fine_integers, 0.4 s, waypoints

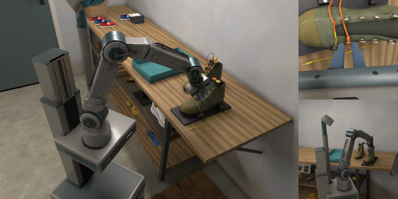R 472 351 128, 21 38 -90, 50 75 43, 14. Base. Camera 645 -578 820, -35 70 -62, 88 48 4
47165,35097,12758,8449,28528,6547,1448,0,0,0

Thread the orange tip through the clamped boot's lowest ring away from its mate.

47843,34750,12635,8491,28247,6316,1448,0,0,0
